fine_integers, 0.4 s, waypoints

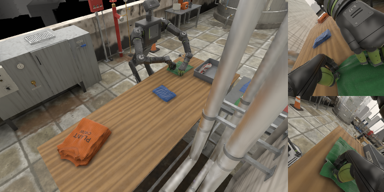R 409 -22 20, 1 5 -100, -5 100 5, 3, tips 16 43 121, 21 60 125, 4 60 125, -12 57 122, -28 58 110. L 550 -24 21, -1 0 -100, -6 100 0, 3, tips 17 -43 121, 22 -62 125, 4 -60 124, -13 -57 121, -27 -58 110. Base. Camera 1367 -1367 1113, -54 49 -68, 70 71 -4
40870,-2198,2042,-762,31327,840,257,1647,4257,12147,2103,6032,12531,416,5996,12465,-1245,5667,12216,-2767,5824,10961,55037,-2389,2104,1002,-31321,51,276,1739,-4324,12114,2154,-6155,12510,374,-6046,12439,-1287,-5660,12142,-2715,-5842,10957,0,0,0

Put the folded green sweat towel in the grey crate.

40859,-1970,1841,-784,31348,812,0,1838,6564,11082,1987,4229,11868,435,5204,12169,-1246,5368,12143,-2756,5703,10959,55039,-2096,1887,998,-31314,12,0,1839,-6324,11114,1989,-4439,11898,479,-5251,12137,-1287,-5454,12139,-2716,-5757,10958,-2,-2,-4
